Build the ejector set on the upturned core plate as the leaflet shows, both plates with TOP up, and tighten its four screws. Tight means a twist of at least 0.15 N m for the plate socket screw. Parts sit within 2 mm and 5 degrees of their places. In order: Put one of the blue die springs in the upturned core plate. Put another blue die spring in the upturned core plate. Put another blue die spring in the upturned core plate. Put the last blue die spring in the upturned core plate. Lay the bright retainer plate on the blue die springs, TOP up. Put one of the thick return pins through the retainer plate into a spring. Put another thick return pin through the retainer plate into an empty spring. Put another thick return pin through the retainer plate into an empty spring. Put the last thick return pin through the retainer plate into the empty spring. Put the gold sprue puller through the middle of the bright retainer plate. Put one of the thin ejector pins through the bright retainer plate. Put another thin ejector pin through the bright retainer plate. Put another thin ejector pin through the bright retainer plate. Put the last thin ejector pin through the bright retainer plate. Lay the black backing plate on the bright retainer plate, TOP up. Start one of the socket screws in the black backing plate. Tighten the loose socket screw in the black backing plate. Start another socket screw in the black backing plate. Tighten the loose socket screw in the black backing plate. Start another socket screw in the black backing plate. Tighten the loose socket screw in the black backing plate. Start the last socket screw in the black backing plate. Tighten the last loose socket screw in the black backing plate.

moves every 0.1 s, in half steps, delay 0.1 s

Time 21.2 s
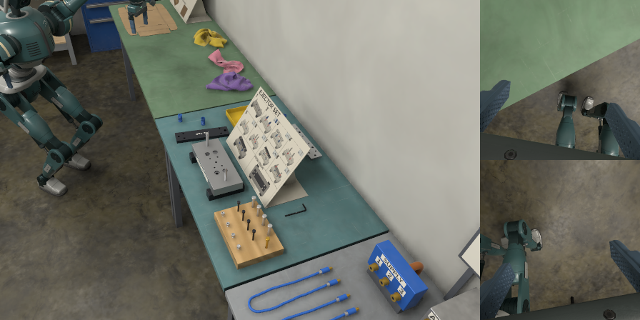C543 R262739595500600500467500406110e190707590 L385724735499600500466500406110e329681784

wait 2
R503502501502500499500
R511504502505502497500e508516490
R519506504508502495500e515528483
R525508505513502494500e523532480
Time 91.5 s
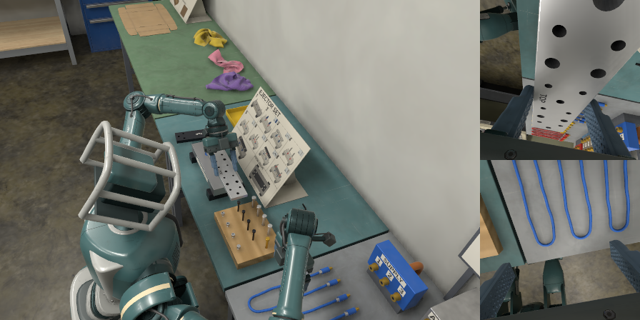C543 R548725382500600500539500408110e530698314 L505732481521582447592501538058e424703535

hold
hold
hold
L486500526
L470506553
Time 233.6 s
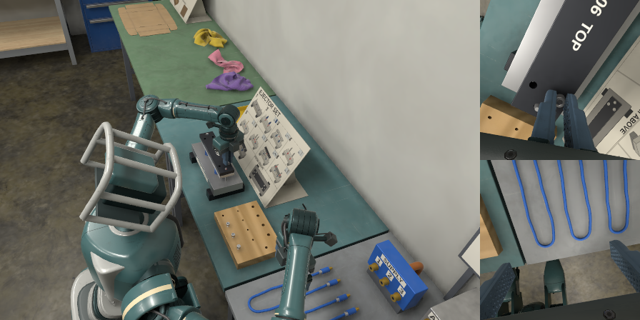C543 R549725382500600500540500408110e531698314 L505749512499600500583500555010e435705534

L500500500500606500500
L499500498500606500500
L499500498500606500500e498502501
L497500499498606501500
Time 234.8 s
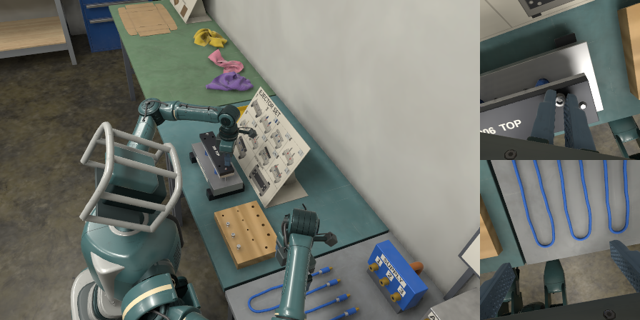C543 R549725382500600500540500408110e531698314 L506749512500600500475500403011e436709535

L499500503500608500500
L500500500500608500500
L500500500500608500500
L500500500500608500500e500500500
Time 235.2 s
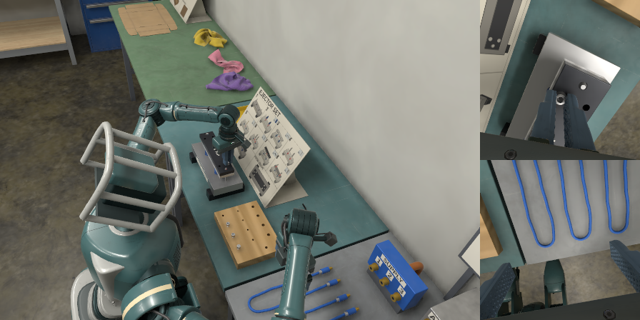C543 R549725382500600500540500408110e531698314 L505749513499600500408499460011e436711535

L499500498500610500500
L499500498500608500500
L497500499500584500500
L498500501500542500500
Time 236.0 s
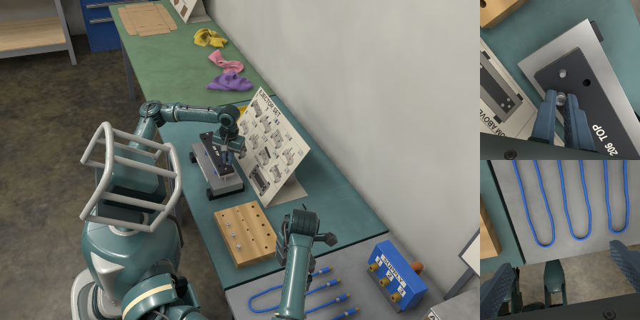C543 R549725382500600500540500408110e531698314 L506749512500600500408500538011e436712535

hold
hold
L500496500
L500486500
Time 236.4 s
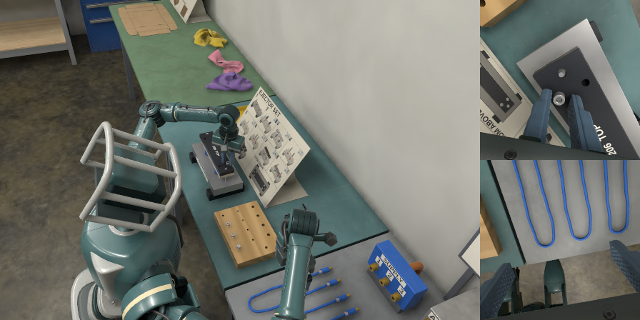C543 R549725382500600500540500408110e531698314 L505749512500600500407500538021e436712535

L500476500500494500500
L500482500501464502500e501484497
L500494500501434502500
L500500500500420500500
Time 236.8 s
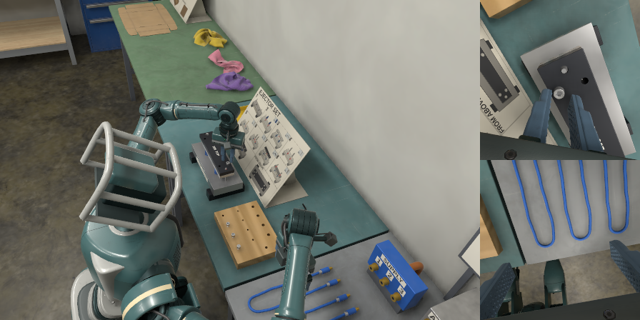C543 R549725382500600500540500408110e531698314 L505746513499600500402499520021e437710535

L500500500500418500500
L500500500500418500500
L501496497500422500500
L499482491500448500500e502484496
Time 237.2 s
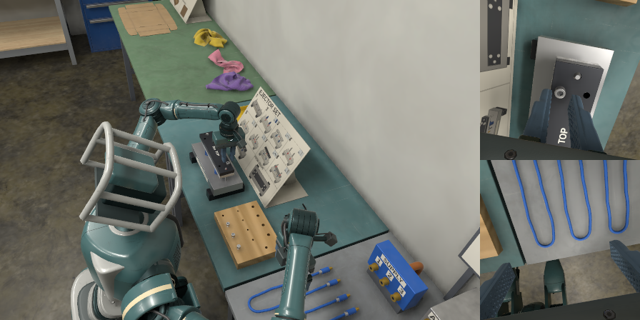C543 R549725382500600500540500408110e531698314 L505746512499600500409499460021e437709534

L501468483500476500505
L500478471500478500500
L502500463500468500500
L502518456500464500500
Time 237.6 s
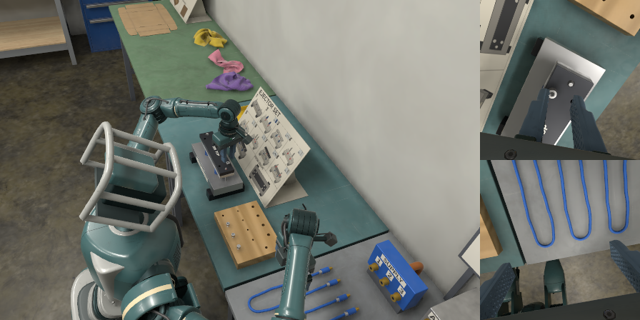C543 R549725382500600500540500408110e531698314 L506741508499600500422499438026e438706534

L502524451500464500500
L501526450500462500500
L502526448500462500500
L502526448500464500500
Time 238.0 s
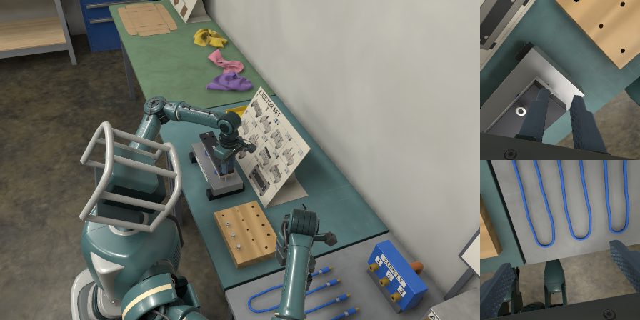C543 R549725382500600500540500408110e531698314 L506747497499600501442500418026e442706533

L501526450498464501500e519490492
L501526450497462499500e521492491
L501524450499462498500e524492489
L502526448500464500500e530498490
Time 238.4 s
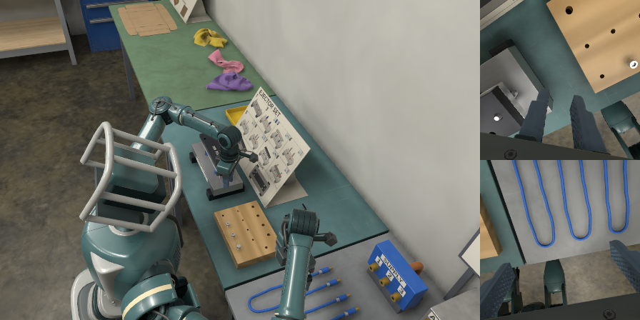C543 R549725382500600500540500408110e531698314 L506752486499600500467500405026e446705531

L502524448500464500500e531498489
L502526451500462500500e532496487
L502526451500462500500e532494484
L502526448500462500500
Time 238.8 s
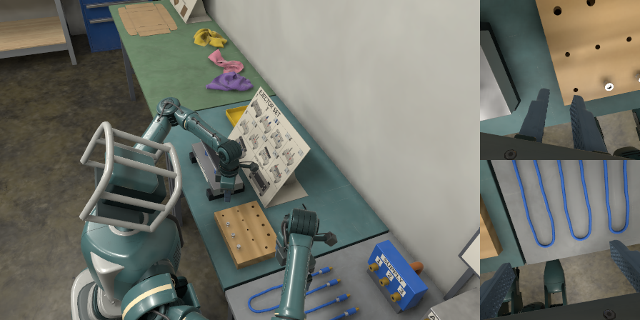C543 R549725382500600500540500408110e531698314 L507759473499600500499500400026e455703527

L502524448499462498500
L501526450497462499500
L502526451498464501500
L502520458500470500500
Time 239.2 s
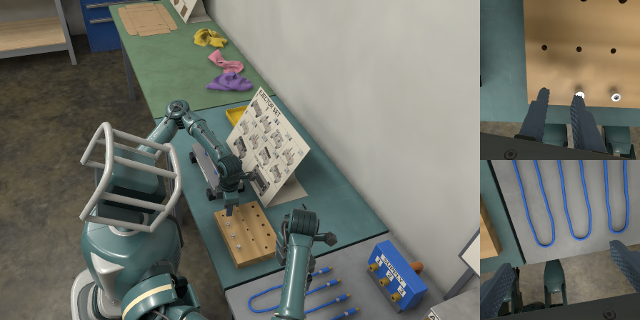C543 R549725382500600500540500408110e531698314 L507764464499600500524500403026e462703524

L502516466500476500500
L500510481500486500500
hold
hold
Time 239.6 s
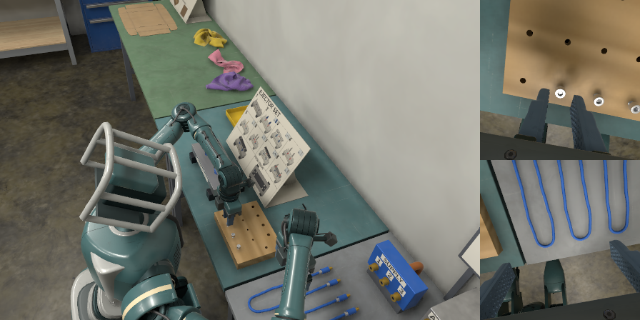C543 R549725382500600500540500408110e531698314 L507767458499600500538501407026e468703520

hold
L500512500
L502524499499500498500
L502526499
L500520500
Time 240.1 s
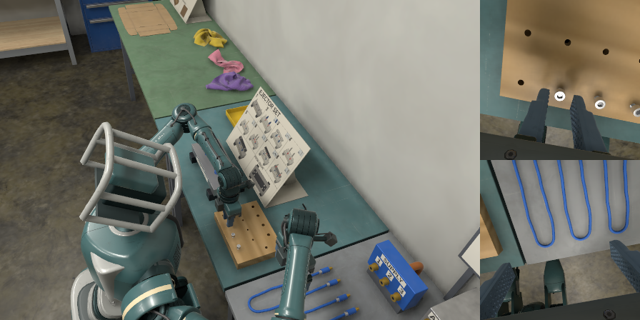C543 R549725382500600500540500408110e531698314 L508769458499600500538500407026e468704520

L500512500
L500504500
hold
L500500500500500500474
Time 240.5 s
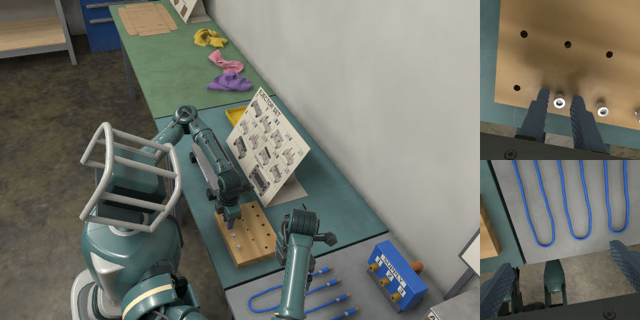C543 R549725382500600500540500408110e531698314 L508772458500600500538500407026e468705521

hold
hold
hold
hold
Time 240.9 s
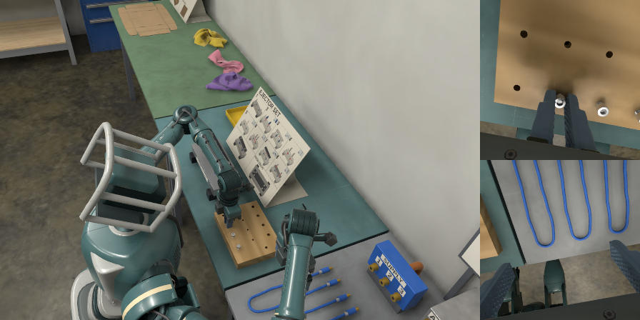C543 R549725382500600500540500408110e531698314 L508772458500600500538500407011e468705521

hold
L500472500e494480499
L498448504500496500500e486468500
L490446525500486500500
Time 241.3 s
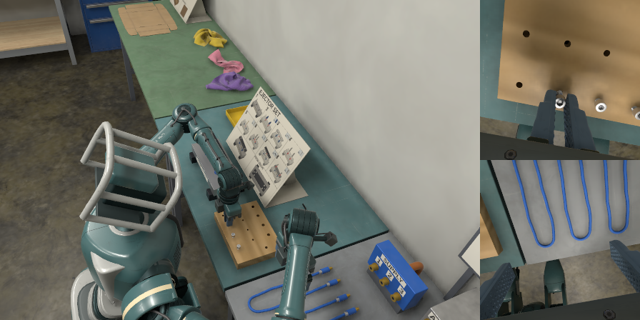C543 R549725382500600500540500408110e531698314 L508768458500600500538500408011e468704520

L481454551498476501500
L474462567498468501500
L473468572501464502500
L473468572501464502500
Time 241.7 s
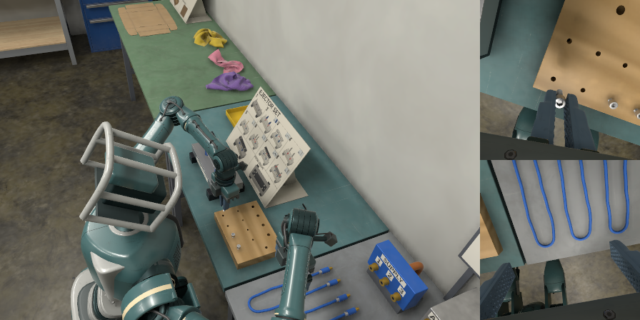C543 R549725382500600500540500408110e531698314 L503758469500600499556499417011e457701526

L473468572503464501500
L473468572501464502500e430504521
L473468572500464500500e430504517
L474470574500462500500
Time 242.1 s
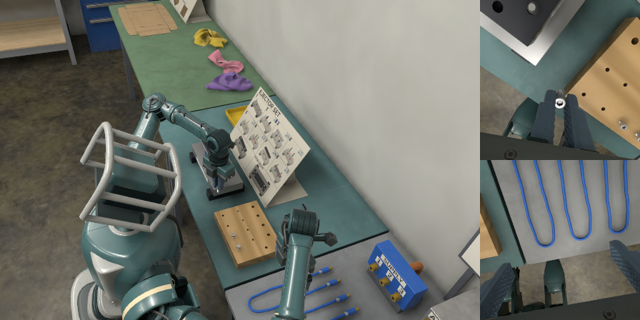C543 R549725382500600500540500408110e531698314 L497751485500600499576500435011e441702532

L474474574501464502500
L475476576501464502500
L477476575502464499500
L479480578502464499500
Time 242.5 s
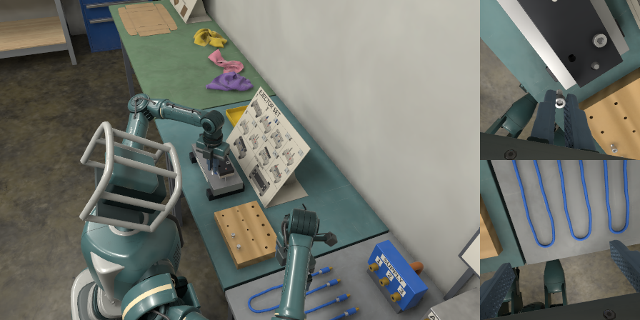C543 R549725382500600500540500408110e531698314 L491746501500600499591500459011e427705534

L480482580501464502500
L480486582501464502500
L482488586501464502500
L483492587500464500500e473508499
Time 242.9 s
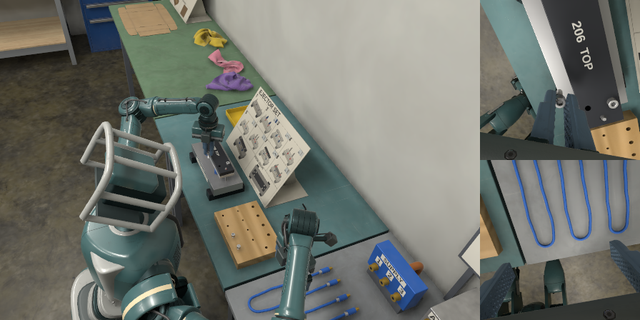C543 R549725382500600500540500408110e531698314 L487742519500600499599500485011e418709535

L484494589502462499500
L486496588502464499500
L487500587501464502500
L490502573501470502500
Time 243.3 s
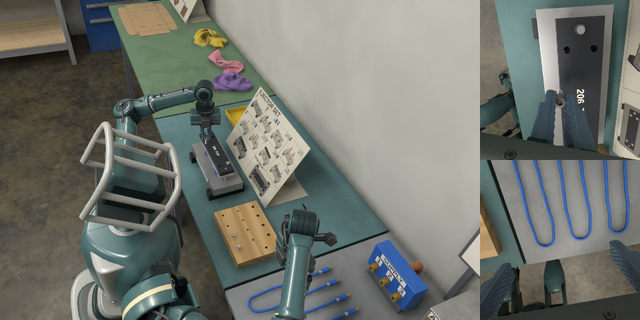C543 R549725382500600500540500408110e531698314 L483741541499600499599501517011e413712535

L493502555503472501500
L496500531502448499500
L499500510502418499500
L500500500500404500500
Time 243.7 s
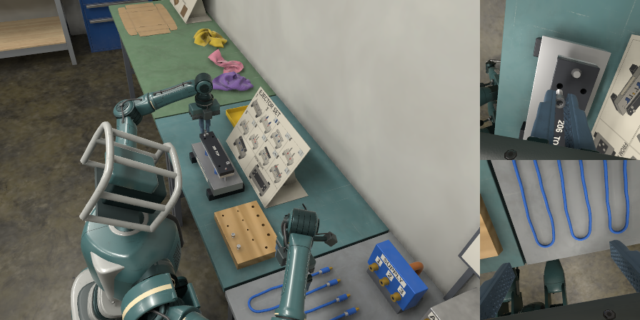C543 R549725382500600500540500408110e531698314 L482741548500600499588500547011e413712535

L501500497500404500500e499492498
L502500499500404500500
L502498499500410500500
L500500500500442500500
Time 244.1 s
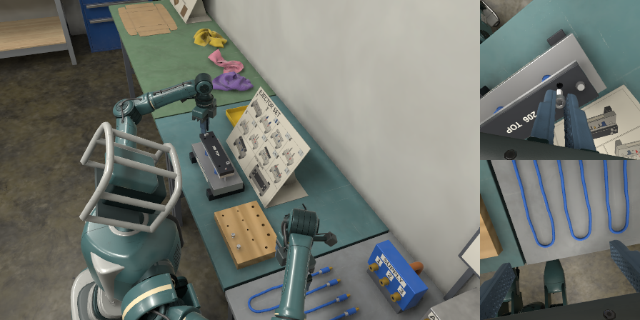C543 R549725382500600500540500408110e531698314 L482741548500600500536500593011e413712535

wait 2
L500500500500500500500
hold
L500502500
L498512501
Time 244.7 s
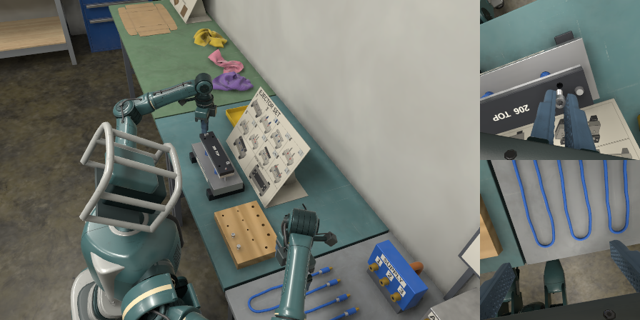C543 R549725382500600500540500408110e531698314 L482741548500600500519500598011e413712535

L496520500
L497518499
L500514500
L501512502
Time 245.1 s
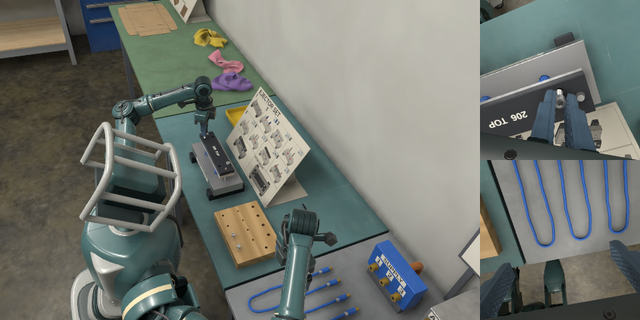C543 R549725382500600500540500408110e531698314 L481745548500600500519500598011e412713535

L500510500
L500506500
hold
hold
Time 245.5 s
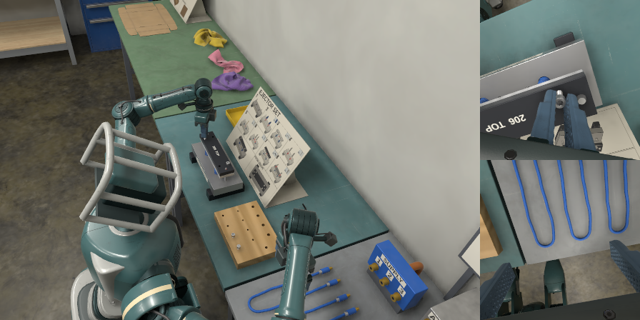C543 R549725382500600500540500408110e531698314 L482746548500600500519500598011e411714535

hold
L500508500
L500516500
L500516500
L500510500
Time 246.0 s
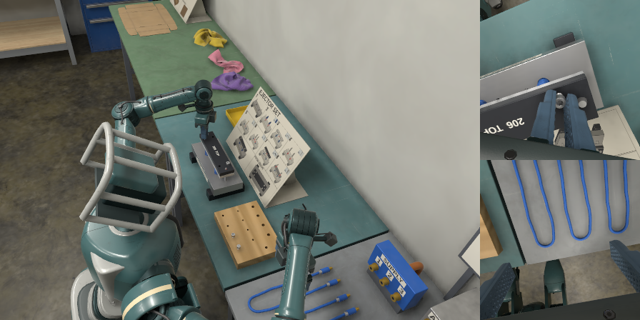C543 R549725382500600500540500408110e531698314 L482749548500600500519500598011e411714535

L498506501501500502500
hold
hold
L498504501501546502500
L498504501501590502500
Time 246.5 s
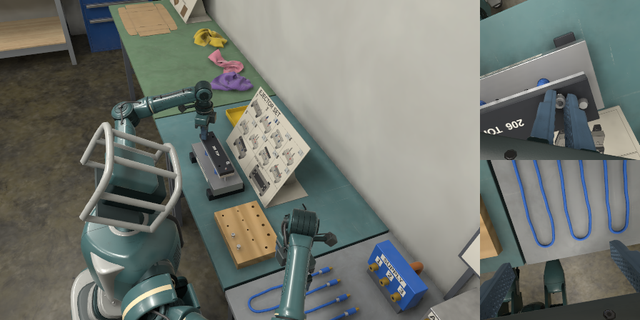C543 R549725382500600500540500408110e531698314 L482749548500600500524500597011e411715535

L498504501500606500500
L498504501500608500500e497498499
L498504501501608502500
L497504499501610502500
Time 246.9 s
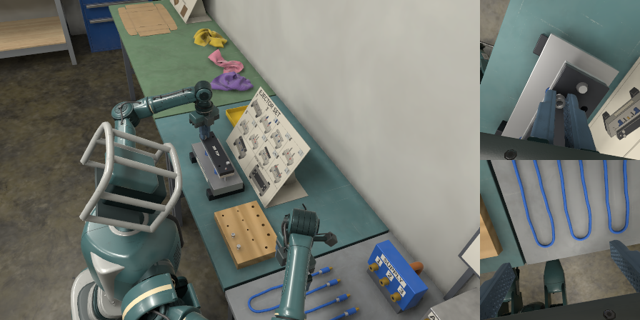C543 R549725382500600500540500408110e531698314 L482749548500600500585500552011e411715535

L497504499499610503500
L497504499499610503500
L497504499498608501500
L497504499499608503500e496494498
